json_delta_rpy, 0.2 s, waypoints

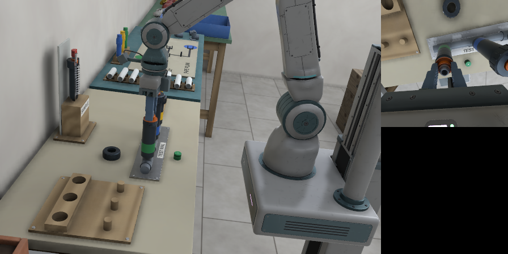R 465 -9 998, -1 1 -100, -13 -99 -1, 25. Camera 390 1003 1469, -3 -90 -44, -99 -2 12

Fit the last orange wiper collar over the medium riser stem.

{"arm": {"position": {"x": 0.0, "y": 0.0, "z": -0.1}, "rotation": {"roll": -0.1, "pitch": 0.0, "yaw": 0.0}, "grip": 0.32}}
